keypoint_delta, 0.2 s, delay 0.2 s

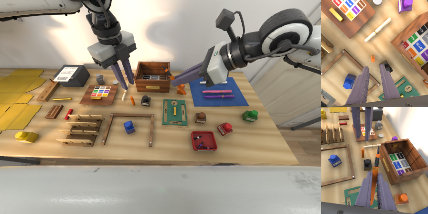R 58 272 300, -64 71 30, 42 0 91, 12. L -133 307 322, 3 100 0, 60 -2 80, 26. Base. Head 0 56. Camera 453, 0 83 56, 100 0 0

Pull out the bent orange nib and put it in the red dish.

R500500500505500511495500489 L512433520590473468575493485 B500500500 E499500
